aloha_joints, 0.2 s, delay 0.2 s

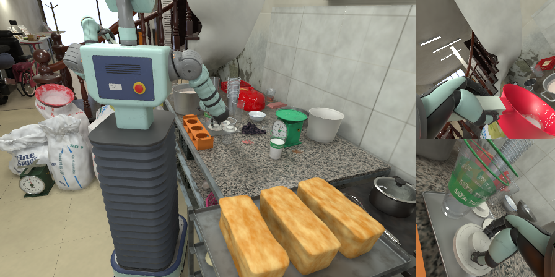R joints 17 31 -24 81 23 -82 94, 480 -349 56, 0 0 -100, 74 -67 0, 36, tips 13 14 104, 18 63 105, 4 63 105. L joints 51 21 24 113 68 -127 52, 540 306 549, 47 -19 -86, -88 -6 -47, 27, tips 13 -18 105, 18 -57 105, 4 -58 105. Torso joints 372. Base. Camera -989 -380 731, 88 5 -47, 7 -100 3
[0.891, 0.367, 0.426, 1.977, 1.190, -2.209, 0.906, 0.33, 0.013, -0.018, 0.105, 0.018, -0.057, 0.105, 0.004, -0.058, 0.105, 0.292, 0.535, -0.420, 1.422, 0.400, -1.435, 1.648, 0.45, 0.013, 0.014, 0.104, 0.018, 0.063, 0.105, 0.004, 0.063, 0.105, 0.372, 0.000, 0.000, 0.000]

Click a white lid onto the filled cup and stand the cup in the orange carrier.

[0.890, 0.366, 0.426, 1.978, 1.189, -2.207, 0.905, 0.14, 0.015, -0.037, 0.100, 0.017, -0.043, 0.102, 0.003, -0.053, 0.103, 0.271, 0.568, -0.242, 1.712, 0.606, -1.794, 1.647, 0.27, 0.014, 0.032, 0.100, 0.017, 0.053, 0.103, 0.004, 0.056, 0.103, 0.372, 0.000, 0.000, 0.000]
